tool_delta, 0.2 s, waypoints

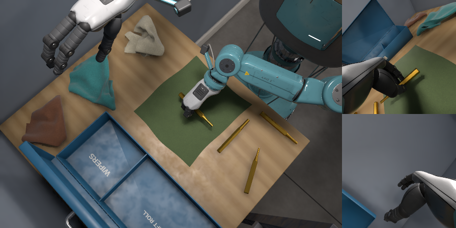R -149 435 228, -47 74 -48, -52 -67 -53, 80, tips 15 -1 124, 21 94 125, 4 95 125. L 76 872 294, 2 100 1, 72 -2 69, 11, tips 15 -33 124, 22 -59 125, 4 -59 125. Base. Camera 1773, 1 96 29, 100 -1 0

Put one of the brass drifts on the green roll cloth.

R500500500500500500501t500500500i500499500m500500500 L517514516500500500489t502483494i499511496m500506498 B500500500
